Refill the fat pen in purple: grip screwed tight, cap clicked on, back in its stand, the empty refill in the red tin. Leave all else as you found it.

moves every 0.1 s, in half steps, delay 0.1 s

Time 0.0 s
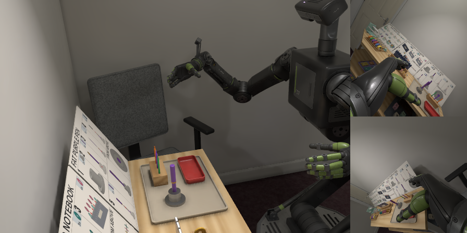C524 R504613600506514401400504494096t515488623i521606624m504606625r487607622l472604602e576660670 L589633464409512539540511591096t515512623i521394624m504394625r487393622l472396602e692671507

hold
Lm500502500
Li498500500m500519499r500511501l500502501
Li496500500m500544485r500542494l502524507
Li495500500m502556462r502564467l506554496
Lm502543456r503553448l507562468
Li498500500m502519468r502524454l504539454
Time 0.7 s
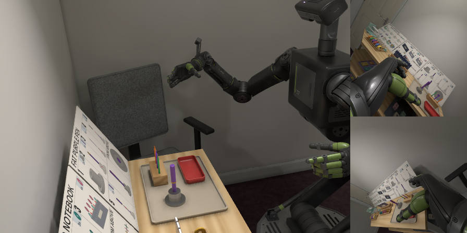C524 R504613600506514401400504494096t515488623i521606624m504606625r487607622l472604602e576660670 L589633464409512539540511591074t515512623i516395624m505452592r489456593l477449599e692671507

Lm501505486r501504475l502513462
Lm500501494l500499483
Lm500500495r500500497
Lr500500498
Ri501500500r500489501l500498501 Ll501500499
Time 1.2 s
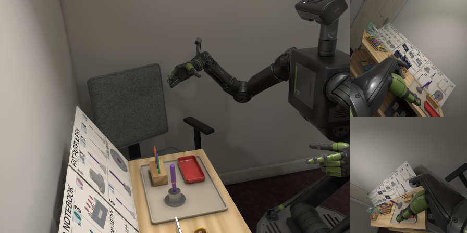C524 R504613600506514401400504494096t515488623i521606624m504606625r487607622l472604602e576660670 L589633464409512539540511591072t515512623i516395624m506456575r490460567l478461561e692671507

Ri502500500m501500500r500458494l502476507 Lr500500499
Rm502500500r502436467l506446496
Rm502500500r503448447l507438468
Ri501500500r502476454l504461454
Rr501496475l502487462
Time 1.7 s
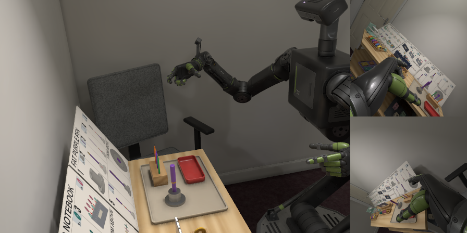C524 R504613600506514401400504494096t515488623i523606624m506606625r490540575l478538578e576660670 L589633464409512539540511591072t515512623i516395624m506456574r490460566l479461560e692671507

Rr500500493l500501483
hold
Rr500500498 B501503501
Rl501500499 B505512503
B511523505
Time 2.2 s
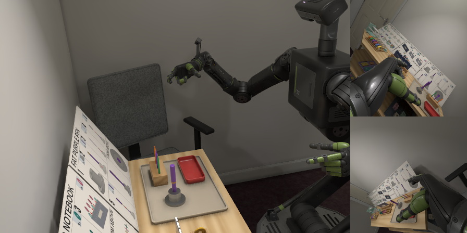C524 R504613599507513401400504494096t515488623i524605624m506606625r490540567l478539561e575660668 L589632463408512538540512591072t515512623i516395624m506456574r490460566l479461560e692671505

L496504491 B516535507
B519544509
B522552511
R500498498 B524556513
B525558513
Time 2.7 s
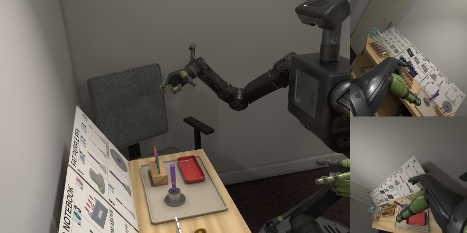C524 R497613571510514401401504491096t515488623i524605624m506606625r490540566l479539560e567660647 L586633438407512535537511592072t515512623i516395624m506456574r490460566l479461560e688671487

B525558513
B524555512
B522550511
L500498502 B519542509
B515533507
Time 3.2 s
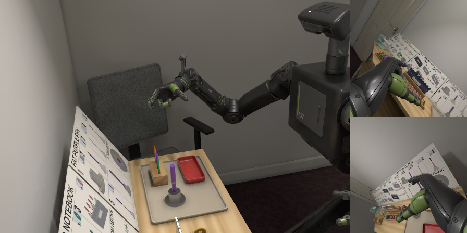C524 R488614530515514402401504486096t515488623i524605624m506606625r490540566l479539560e554660606 L583633401406512531532511594072t515512623i516395624m506456574r490460566l479461560e683671454

B510522505
B505511502
hold
hold
hold
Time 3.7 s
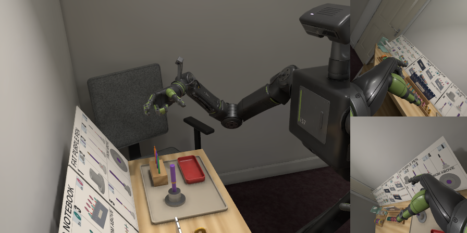C524 R486614523515513402401504485096t515488623i524605624m506606625r490540566l479539560e552660599 L583633395405512530531511594072t515512623i516395624m506456574r490460566l479461560e682671448

hold
hold
hold
hold
hold
R501502496505504497500t500508501i500489501m500492500 L483504508502504500500t500492501i499507501
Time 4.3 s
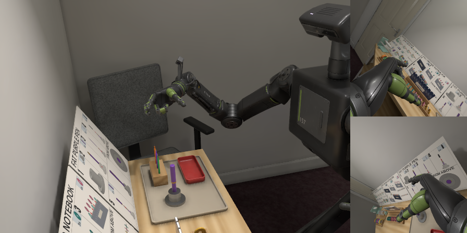C524 R487613523515514402401504485096t515488623i524605624m506606625r490540566l479539560e552660599 L583633395405512530531511594072t515512623i516395624m506456574r490460566l479461560e682671448

R502504489513508495500t500512501i500485501m500488500 L465510517504508499500t500488501i499511501
R502504481519512493500t500512501i500486500m500488500 L448516523506510501500t500486501i500512501
R503506477522514490500t500512500i500489500m500488500 L437520530506512501500t500487500i500513500
R503508477526516488500t500513500i500488500m500488500 L429522538506514501500t500487500i500513500
R502508475528518487500t500513500i500487500m500488500 L426520543508514498500t500487500i500513500
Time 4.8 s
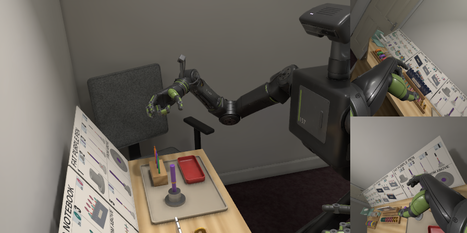C524 R487616519507528404401512496071t515503624i524587625m506591625r490540566l479539560e548654600 L571637401408510539540507592047t515496624i515411625m506456574r490460566l479461560e676675442

R502508475528518489500t500512500i500488500m500488500 L428518544505514497500t500487500i500513500
R502508475528518489500t500511500i500493500m500488500 L429516546503516497500t500489500i500512500
R504508474528518489500t500510500i500495500m500489500 L429516548503516497500t500491500i500505500
R504508474526518490500t500502500i500496500m500495500 L431514547503514497500t500499500i500505500
R502508475526516490500t500502500m500497500 L432512549503514495500t500498500
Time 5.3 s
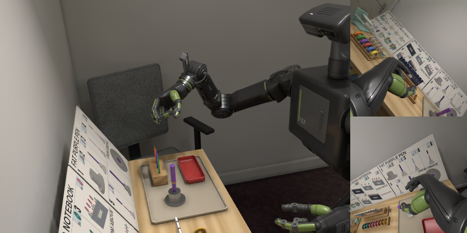C524 R487619513497549413403521515039t515519624i524573625m506574625r490540566l479539560e540646596 L553641413414509551551502586023t515480624i515427625m506457574r490460566l479461560e664681436

R502508475528516487500t500503499m500498499 L432512551501516496500t500497499i500505499l500500499
R504508474528518487500t501516496i499493498m500491497r500501498l500500498 L435512553499516496500t501480495i502519495m500500498r500499498l500500498
R504508472528518489500t500504499i500497499m500497499r500501500l500500499e468450454 L437510554499514496500t500494499i500507499m500500499r500500499l500500499
R504508472526518490500t501513497i499493498m500494498r500501498l500500498e473442463 L437510556499514494500t501484496i502516496m500500498r500500498l500500498
R504506474526518490500t499493502i501504501m500505502r500500501l500500501e476438460 L438508558497514495500t500510503i499489503m500500501r500500501l500500501
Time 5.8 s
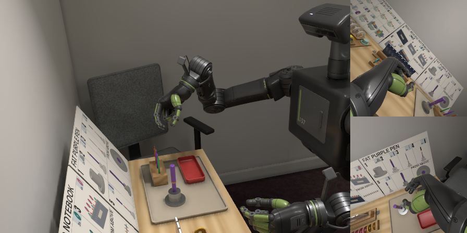C524 R488622506489572431411524539022t515529622i523566624m506566624r490540565l479539559e530631583 L533645430424512564564499577005t515468622i516440623m506457573r490460565l479461559e642687432

R503506477526516488500e480440458 L440508560495514495500
R502508475528516487500e482440453 L441510562495514495500t499512503m500500502
R504508474528518489500t500496501e486438452 L443512563495514495500
R504506472526518490500e489438447 L443510563493514496500
R504508472526518488500e495442444 L445514563490514494500e458508504
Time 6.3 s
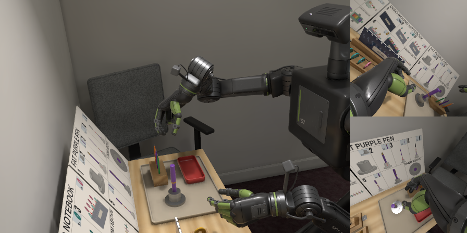C524 R488626499488588454422521559032t515523624i524570625m506570625r490540566l479539560e526614570 L517649447434518573574499567018t515476625i515430626m506457574r490460566l478461560e624689434

R504508474526516488500e501436442 L447518562490514494500e445494511
R504508474526516490500e505428443 L450520559491514496500e451494518
R502512475526518490500e512432438 L456526556493512496500e459498516
R502512475526518490500e516440430 L464530548495508497500e475494498
R504518472526518490500e521454423 L471534542500504498500e486496495
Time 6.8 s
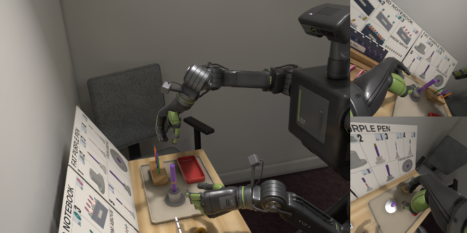C524 R489630493493598479435512575032t515523624i524570625m506571625r490540566l479539560e528597553 L503656463445527579582501557019t515477625i515430626m506457574r490460566l478461560e612687436

R503530468522516490500e524472418 L476538537500504498500
R502540467521514493500e527486417 L478536536500504500500
R502538473515510494500 L482528529500504500500e492498502
R502528481509506496500 L489520521e494494485
R502514493 L496510509e496496484
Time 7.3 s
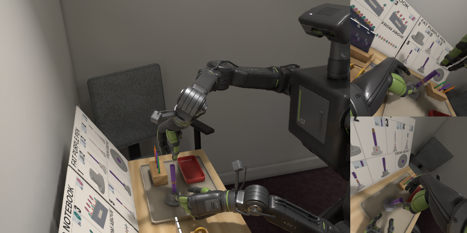C524 R489639485500600499446501584032t515523624i524570625m506571625r490540566l479539560e533595534 L497665472448527581584500554019t515477625i515430626m506457574r490460566l478461560e610687436

L501502504
R503498503
hold
R500498502500500500500
R500498502
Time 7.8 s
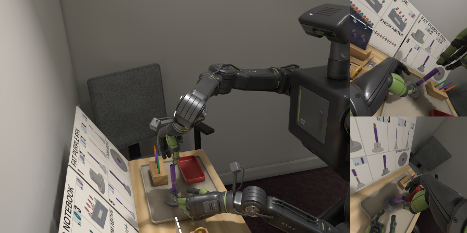C524 R489640485500600500446500584032t515523624i524570625m506571625r490540566l479539560e534595534 L497666473448527581584500554019t515477625i515430626m506457574r490460566l478461560e610687435

hold
L503496503
hold
hold
hold
R502502501t501505499i500499500m500498499 L498500509t500494499i500505499
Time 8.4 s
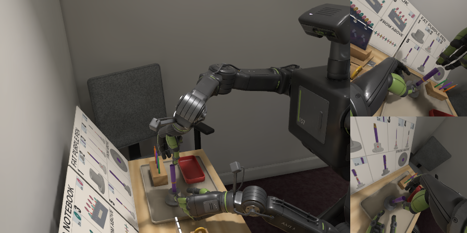C524 R489640485500600500446500584032t515523624i524570625m506571625r490540566l479539560e534595534 L497666473448527581584500554019t515477625i515430626m506457574r490460566l478461560e610687435

R504506501t501515497i499494499m500493498r500500498l500500498 L494502516t502478494i502520494m500500498r500500498l500500498
R507508502t501507499i499498500m500497499r500500499l501500500 L490504525t501491498i501507498m500500499r500501500l501500500e487498505
R505508503t501515496i499493498m500493498r500500498l500500498 L487504532t502478493i503520493m500500498r500500498l501500498e483494498
Rt499493502i500502501m500502502r500500501l500500501 L485504532t499510503i498491503m500500501r500500501l500500501e483492496
Rl500500501 L487504530l500500501e483492496
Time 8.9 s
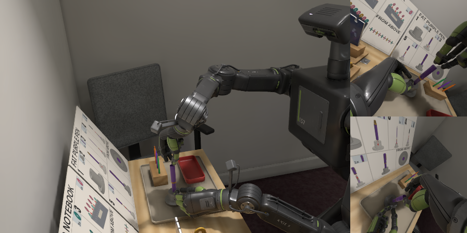C524 R490642484500600500446500584013t516537622i523564624m506564624r490540565l478539558e533596534 L494667479448527581584500554000t516459621i517446622m506457573r490460564l479461558e607686436

R502498501 L488502526i498488504e481494498
Rm500501500 L489504523r500500501e484496502
L490500519e486496501
L493498514e489496498
hold
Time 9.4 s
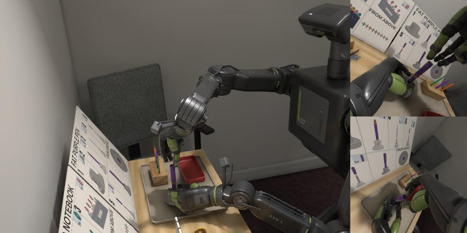C524 R490642484500600500446500584026t515526625i523568626m506567625r490540566l479539560e533596534 L490668485448527581584500554012t515472624i515435625m506457574r490460566l479461560e603685436

hold
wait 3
R503496503
hold
R503496503
hold
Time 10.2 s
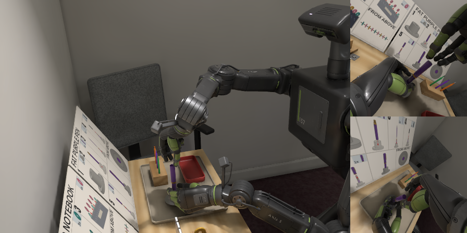C524 R490642485500600500446500584026t515526625i523568626m506567625r490540566l479539560e533596534 L490668485448527581584500554012t515472624i515435625m506457574r490460566l479461560e603685436

hold
Lt500498500i500501500
Lt500494499i500505499m500500499r500500499l500500499
Lt500495500i500505500m500500501r500499500l501500500
Lt500496500i500504500r500499500l501500500
Lt500497500i501503500m500500501r500500501
Lt500496500i501505500
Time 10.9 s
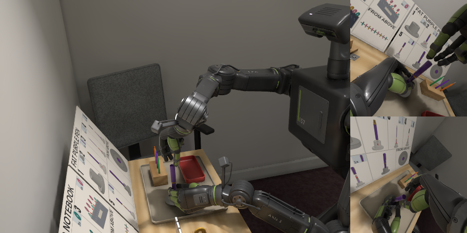C524 R490642485500600500446500584026t515526625i523568626m506567625r490540566l479539560e533596534 L490668485448527581584500554004t515467624i516440625m506457575r490459566l479461560e603685436

hold
Lt500499499i500502499r500500499
Lt500494498i500505498m500500498r500500498l500500499
Lt501490497i501509497m500500497r500500497l500500497
Li501508497m500500497r500500497
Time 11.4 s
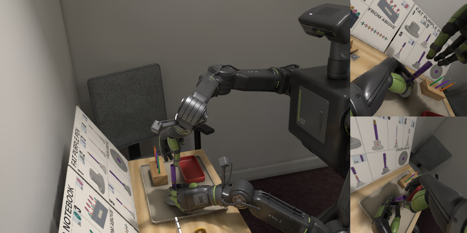C524 R490642485500600500446500584026t515526625i523568626m506567625r490540566l479539560e533596534 L490668485448527581584500554002t515466624i516442625m506456573r490460565l479461558e603685436

Lt501490497i502509497m500500497r500500497
Lm500500497r500500497l501500498
Lm500500497r500500497l501500498
Li501509497m500500497r500500497l500500498
Lm500500497r500500497l500500498
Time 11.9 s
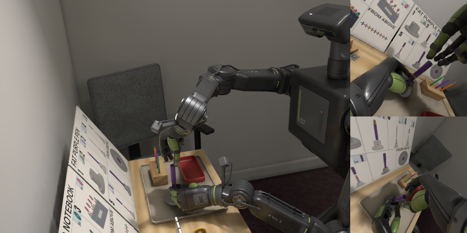C524 R490642485500600500446500584026t515526625i523568626m506567625r490540566l479539560e533596534 L490668485448527581584500554001t515465624i516442625m506456568r491460560l479461555e603685436

hold
Lm500500497r500499497l500499498
hold
Lt501488496i502512496m500500497
Lt503478492i504521491m500499499r499498500l500499499
Lt503471487i505528486m500499499r499498500
Lt504471487m500499499r499498499l500499499
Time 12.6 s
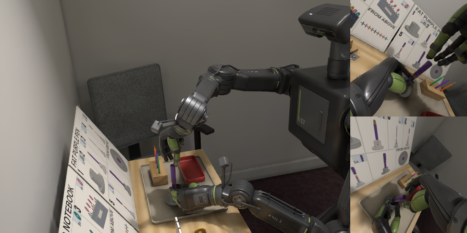C524 R490642485500600500446500584026t515526625i523568626m506567625r490540566l479539560e533596534 L490668485448527581584500554000t515464624i516442625m507455564r490458557l478459552e603685436

Li506528486
Lm500500499
hold
Lt504467483i507533481
L503498503t507457473i510542471
L505498505t507456472i510544469
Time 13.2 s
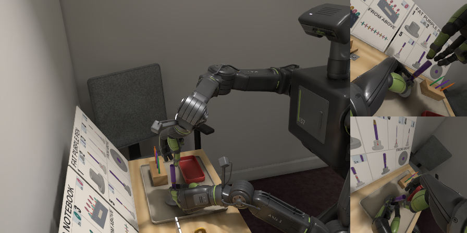C524 R490642485500600500446500584026t515526625i523568626m506567625r490540566l479539560e533596534 L490668485448527581584500554000t515464624i516442625m507455563r490457556l478458551e603685436

L507498504t508455471i511545468
L505498505t507457473i511546467
Lt507459474i511548466
L502498501t506462476i512550464
hold
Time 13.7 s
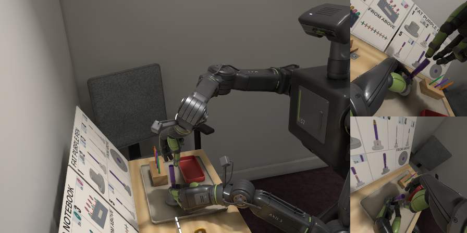C524 R490642485500600500446500584026t515526625i523568626m506567625r490540566l479539560e533596534 L491668486448527581584500554000t515458622i515437626m507455563r490457556l478458551e604685437

hold
R499508496
R498522492i500499500
R499538494
R500546498
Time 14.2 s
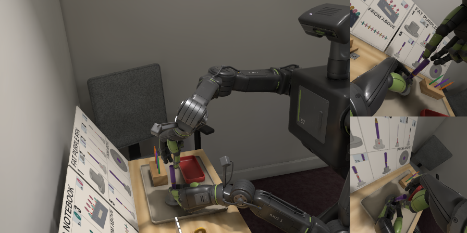C524 R490646483500600500446500584026t515526625i523568626m506567625r490540566l479539560e533599533 L491668486448527581584500554000t515458622i515437625m507455563r490457556l478458551e604685437

R502554501
R503552503
R503542503
R502530501
R500514502
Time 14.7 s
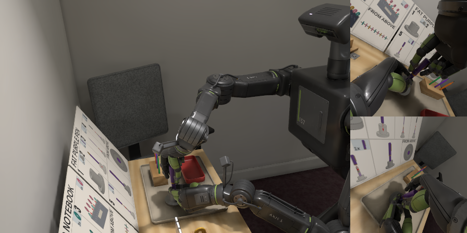C524 R490659483500600500446500584026t515526625i523567626m506567625r490540566l479539560e532605533 L491668486448527581584500554000t515458622i515437625m507455563r490457556l478458551e604685437

Lt506464477i512551464
R502498501
hold
Rt501502500i500499500
R500506502t501506499i500497499m500498499l500500499
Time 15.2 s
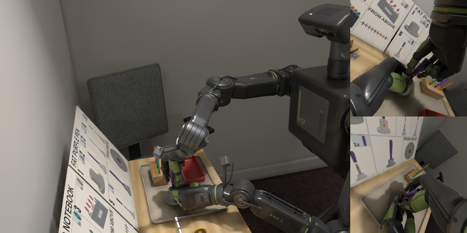C524 R490660483500600500446500584026t515526625i523567626m506567625r490540566l479539560e532606533 L491668486448527581584500554000t515458622i515438625m507455563r490457556l478458551e604685437

R500512502t500503500i500497500m500497500l501500500
R502512501t500504499i500498500m500498500
R502508501t500499500m500498500
hold
hold
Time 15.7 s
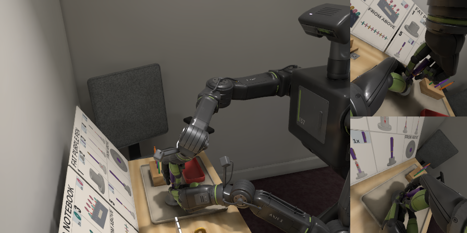C524 R490663483500600500446500584019t515530624i523564625m506565625r490540566l479539560e532607533 L491668486448527581584500554000t515458622i515438625m507455563r490457556l478458551e604685437

R500498502t500504500i500495500m500496500
Rt500504500
Rt500504500i500495500m500496500
Rt500504500i500495500m500496500
Ri500495500m500496500
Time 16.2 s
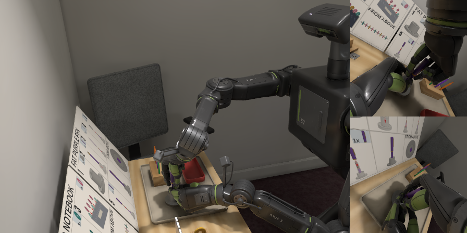C524 R490663483500600500446500584011t515533624i523559626m506560625r490540566l479539560e532607533 L491668486448527581584500554000t515458622i515438625m507455563r490457556l478458551e604685437

Rt500504500i500494500m501500500 Lt506464478i512552463
Rt499500500i500494500m500501500
Rt500502499i500499499m500498499
R502498501t500506498i499498498m500495498r500500498l500500498
Rt501506498r500500497
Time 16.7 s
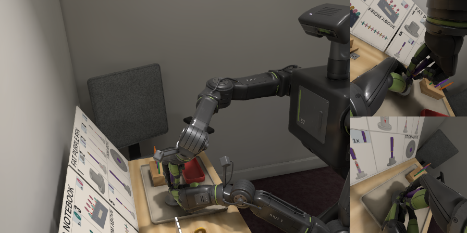C524 R490663483500600500446500584007t515535624i524554626m506559625r490540566l479539560e532607533 L491668486448527581584500554000t515458622i516438625m507455563r490457556l478458551e604685437

Rl500500497
Rt501506498i500497499r500500497
Rr500500497l500500498
Rl500500498
Rt500505499r500500497l501501498
hold
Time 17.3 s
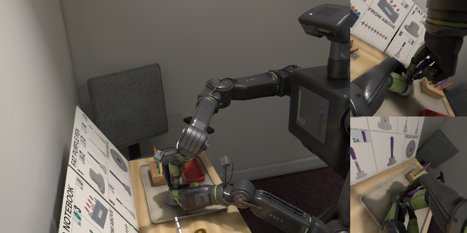C524 R490663483500600500446500584005t516536624i524554625m507559625r490540560l479540555e532607533 L491668486448527581584500554000t515458622i516438625m507455563r490457556l478458551e604685437

Rr500501498l500501498
Rt500507498i499497499m499495498
Rt501512496i498495498m499493497r500501498l500501498 Lt506465479i512552462
Rt501513496m499492497
Ri499494498r499501498
Rt501512496i499494498l500501499
Rr499501499
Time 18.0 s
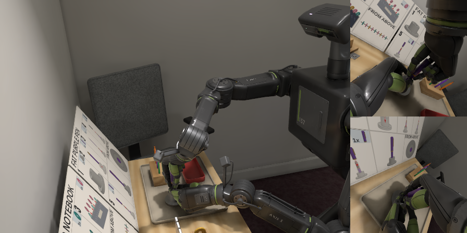C524 R490663483500600500446500584003t516537624i524553625m506558625r490542557l478542552e532607533 L491668486448527581584500554000t515459622i516438625m507455563r490457556l478458551e604685437

Rr500501499
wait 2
R502494501 L502500501
R502490501 L502502501
R500486502m500491496 L502504501
R500484502t501514495i499495498m500490496 L500506502
R500484502t501517494i498494498m500489495 L500510502
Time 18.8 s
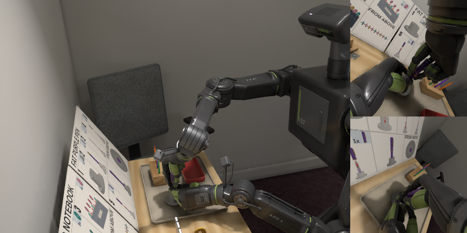C524 R490662483500600500446500584003t516537624i523552625m506559626r490543556l478542551e532607533 L491668486448527581584501554000t516459622i516438625m507455563r490457556l478458551e604685437

R502482501t501519492i498493497m500488494 L502512501
R502482501t501518493m499487493 L502514501
R500484502i498492497m499486493 L502516501
R500484502
R502484501 L502518501
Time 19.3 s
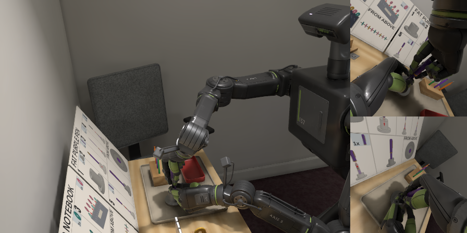C524 R490661483500600500446500584002t517539624i523551624m505559626r490543556l478542551e532606533 L491668486448526581584501554000t518460623i516439625m507455563r490457556l478458551e604685437

hold
Rt498517493i499495498
Rt497517493i500498499m500482491 L500512502
R504496501t498515493i499495498m500487494
R502498501500500500500
